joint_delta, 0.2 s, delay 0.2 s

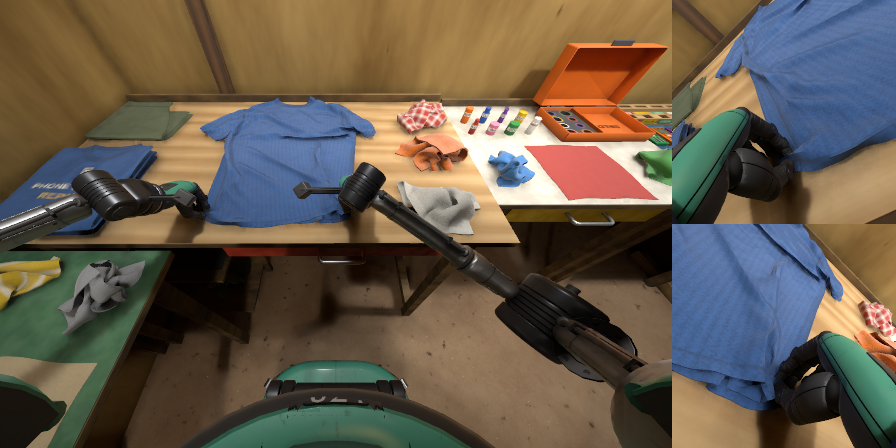R joints 43 22 -53 108 9 -87 55, 514 -29 834, 6 -1 -100, 100 0 6, 0, tips 17 47 119, 21 60 125, 4 60 124, -13 57 122, -27 59 110. L joints 30 80 -41 115 46 -47 46, 495 341 835, 5 0 -100, -100 1 -5, 0, tips 17 -46 120, 21 -60 125, 5 -60 124, -13 -56 121, -28 -59 110. Torso joints 236. Base. Head 0 46. Camera 136 0 1279, 60 0 -80, 0 -100 0

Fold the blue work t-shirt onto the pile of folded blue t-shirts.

R499499499498501498500500t502519490i499482494m501490496r500497500l500499500 L498501498499502501498500t502482492i499518493m500508497r500502500l500502500 B500500500 E500499
